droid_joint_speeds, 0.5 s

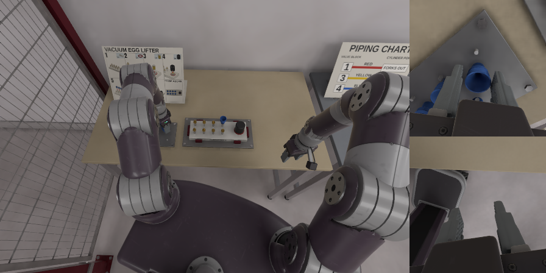R joints 0 34 23 105 0 18 -32, 421 -188 173, 0 0 -100, 53 -85 0, 44. L joints 31 59 32 66 -1 24 -60, 430 413 43, -1 0 -100, -49 -87 1, 40. Torso joints 884. Base. Camera 5 25 893, 46 18 -87, 36 -93 0

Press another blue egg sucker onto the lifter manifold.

[0.00, 0.00, 0.00, 0.00, 0.00, 0.00, 0.00, 0.53, 0.00, 0.01, 0.00, -0.01, 0.00, 0.01, 0.00, 0.71, 0.000, 0.000, 0.000, 0.000]
